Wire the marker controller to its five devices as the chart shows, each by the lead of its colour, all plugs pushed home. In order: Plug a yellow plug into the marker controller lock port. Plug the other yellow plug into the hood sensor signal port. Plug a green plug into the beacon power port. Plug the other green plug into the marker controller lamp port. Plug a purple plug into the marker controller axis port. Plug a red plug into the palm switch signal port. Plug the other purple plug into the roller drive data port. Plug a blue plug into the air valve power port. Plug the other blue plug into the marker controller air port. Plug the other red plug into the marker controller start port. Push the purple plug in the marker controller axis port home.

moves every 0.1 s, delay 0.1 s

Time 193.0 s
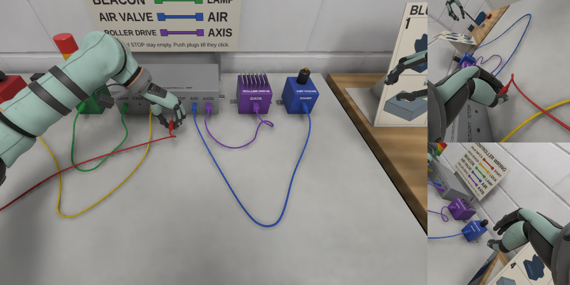C549 R586551333479588543463452579021t513523604i518557606m504556605e626570244 L470586346500600500400500501008t513470604i517450605m504450605e404559292 E500534

L488500514
L494499512
L498499506
L499499501
hold
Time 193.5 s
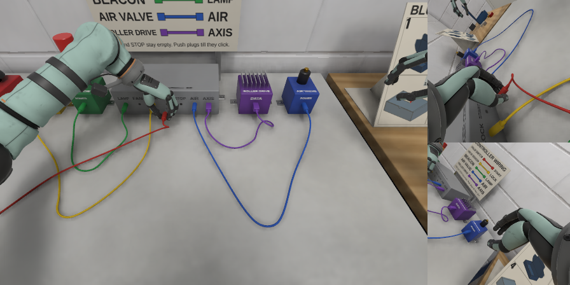C549 R586551333479588543463452579021t513523604i518557606m504556605e626570244 L465586353500600500400500501008t513470604i517450605m504450605e407557293 E500534

hold
L499499501504501500500
L498501503508503500500
L498501504510504500500
L498501504509503500500
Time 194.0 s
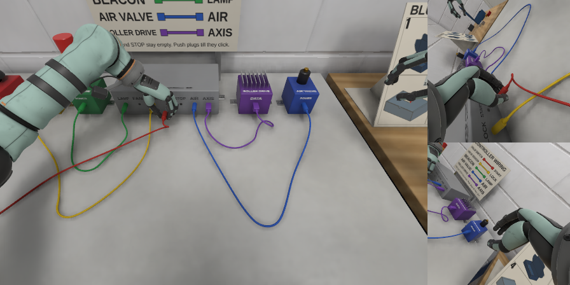C549 R586551333479588543463452579021t513523604i518557606m504556605e626570244 L465587354500600508400500504008t513470604i517450605m504450605e406558293 E500534

L498500505506502500500
L498500506
L499499506
L500499505
L500499505
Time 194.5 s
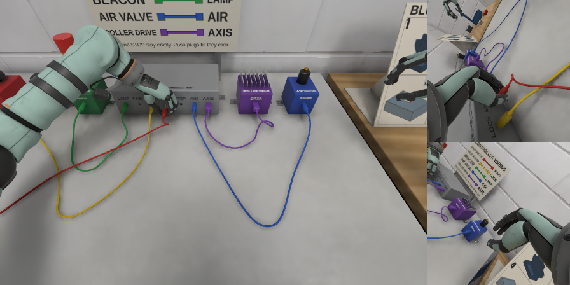C549 R586551333479588543463452579021t513523604i518557606m504556605e626570244 L464588358501599515400500506008t513470604i517450605m504450605e407559293 E500534

L499498505
L499498504
hold
hold
hold
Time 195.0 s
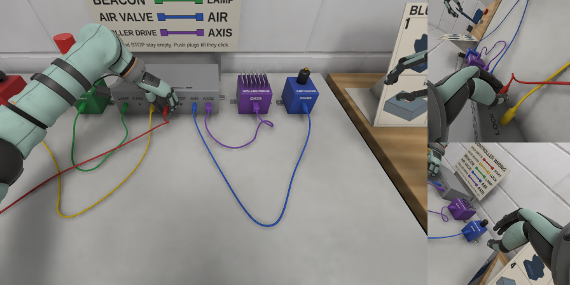C549 R586551333479588543463452579021t513523604i518557606m504556605e626570244 L464588361501599515400500506007t514470604i517450605m504450605e410559295 E500534

hold
Lt499486495i500510496m500506498
L498498500t501477490i499516493m500509496
Lt502473487i499519491m500510495
L499499501t502473487
